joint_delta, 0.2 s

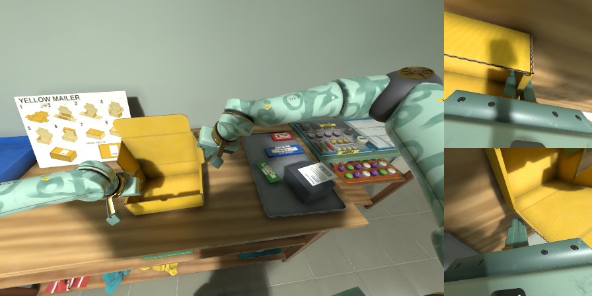R joints 112 32 -107 111 -123 61 -101, 533 -46 162, 40 35 -85, 6 91 41, 0. L joints 96 51 -108 116 75 -73 93, 514 221 42, 40 -4 -92, 7 100 -1, 9. Torso joints 273. Base. Head -13 42. Camera 174 -19 514, 72 -16 -68, -22 -98 0

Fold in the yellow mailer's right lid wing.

R522406474494388567602500 L500498500499500498504491 B500500500
